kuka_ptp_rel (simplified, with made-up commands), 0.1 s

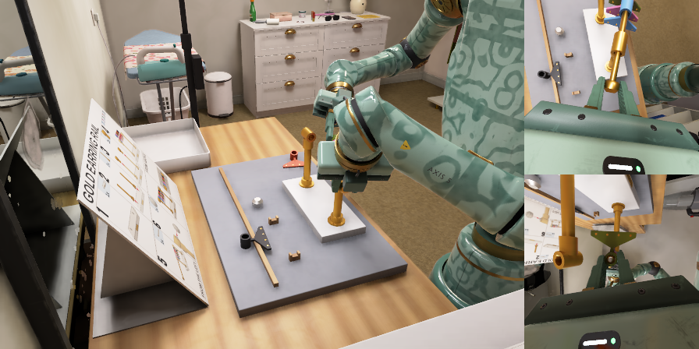R joints -31 45 11 128 -93 52 83, 319 -224 1015, 47 80 -37, -88 39 -27, 20. L joints 52 14 -56 92 110 -106 -18, 402 -40 1015, -23 -52 -82, -91 41 0, 24. Torso joints 426. Base. Camera 732 465 1387, -28 -81 -51, -94 34 -2

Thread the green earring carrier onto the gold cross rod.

R: PTP_REL {A1 0.21, A2 0.01, A3 -0.18, A4 -0.06, A5 -0.09, A6 -0.05, A7 0.12}
R: GRIP(14.0)
L: GRIP(14.6)
